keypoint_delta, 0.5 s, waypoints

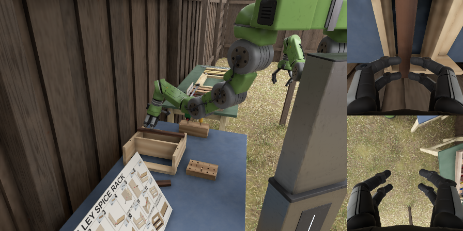R 711 446 1461, 0 100 6, -82 -4 57, 60, tips 19 -38 146, 18 38 147, -18 38 146, -18 -38 147. L -118 649 1186, -25 97 -1, -25 -7 -96, 15, tips 19 17 131, 18 -15 131, -18 -15 131, -18 15 131. Base. Camera 790, 1 43 90, 100 -3 0

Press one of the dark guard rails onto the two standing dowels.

R500500500496500502504500497t500500500i500500500m500500500r500500500 L443509513466488517465487508t500498500i500501500m500501500r500499500 B500500500
